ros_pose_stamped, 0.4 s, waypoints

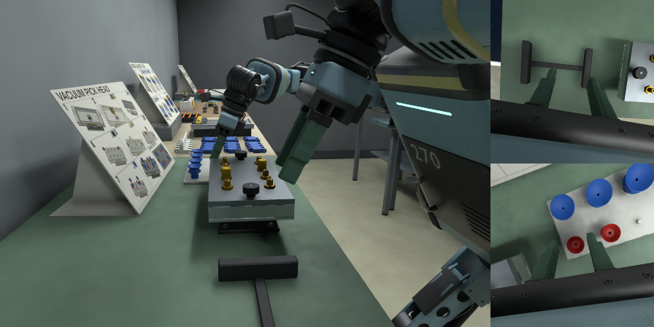R 551 -308 78, 37 -4 -93, -12 -99 0, 43. L 458 211 196, 42 -5 -91, -11 -99 1, 46. Base. Camera 541 596 309, -8 -96 -28, -100 8 0
right_pose: {position: {x: 0.5510, y: -0.3076, z: 0.0785}, orientation: {x: 0.980, y: -0.059, z: 0.188, w: 0.010}}
right_gripper: {position: 0.0429}
left_pose: {position: {x: 0.4584, y: 0.2115, z: 0.1964}, orientation: {x: 0.975, y: -0.051, z: 0.216, w: 0.014}}
left_gripper: {position: 0.0462}
base: {forward: 0.0000, left: 0.0000, turn_left: 0.000}

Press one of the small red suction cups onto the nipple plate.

right_pose: {position: {x: 0.5494, y: -0.3094, z: 0.0405}, orientation: {x: 0.980, y: -0.059, z: 0.188, w: 0.011}}
left_pose: {position: {x: 0.4585, y: 0.2114, z: 0.1963}, orientation: {x: 0.975, y: -0.051, z: 0.216, w: 0.014}}
